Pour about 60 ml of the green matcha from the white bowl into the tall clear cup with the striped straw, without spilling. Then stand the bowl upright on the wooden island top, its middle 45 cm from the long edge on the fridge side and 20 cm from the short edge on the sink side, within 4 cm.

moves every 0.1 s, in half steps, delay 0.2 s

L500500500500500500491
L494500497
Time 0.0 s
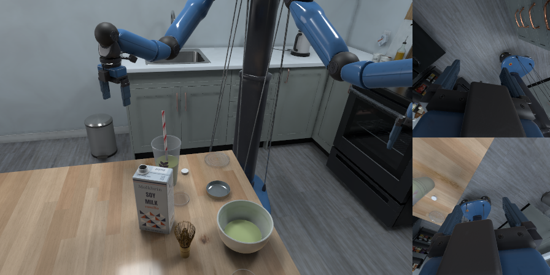C531 R419601483500600500416500554094e460566548 L643599406500600500416500554094e617561479

L486500494499498501487
L469500488496492501500
L448500481496488501484
L427500476494486503500
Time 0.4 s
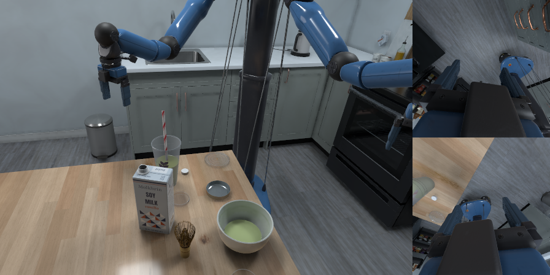C531 R419601483500600500416500554094e460566548 L641599405499600499415500552090e616561479

L414498472493482504496
L404498470493478504500
L402496470493478504497
L404494473493478507500
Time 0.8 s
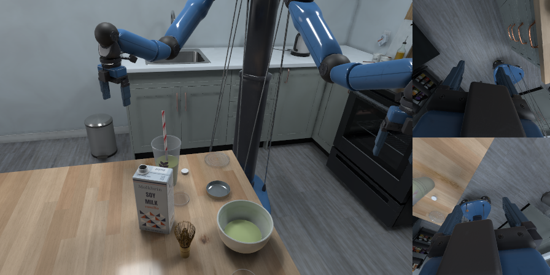C531 R419601483500600500416500554094e460566548 L624599399498600494409500541074e609563478

L404492476493478507496
R501498501 L404492476493480507500
L401494476493480507497
L403492477493478507500
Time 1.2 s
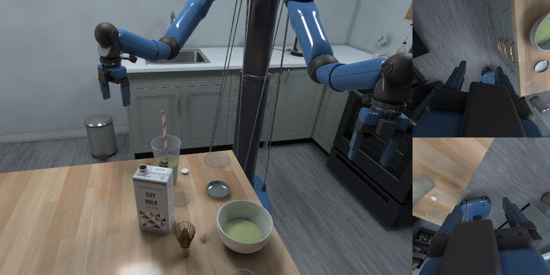C531 R419601483500600500416500554094e460566548 L602598393495599488403498525067e599563476

L401490478493478507496
L401490478491480508500
L404490481494480508497
L404488484494482508500
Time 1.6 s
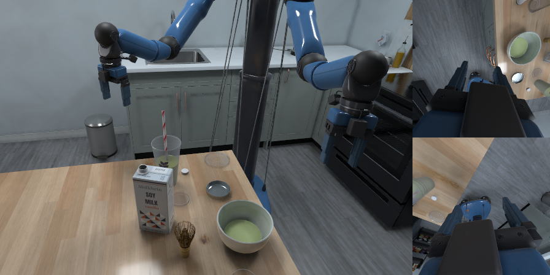C531 R419601483500600500416500554094e460566548 L580597388493598482401494509060e589562475

L404486484493482507496
L410486487496484507500
L422486491496488507497
L443490496496492504500
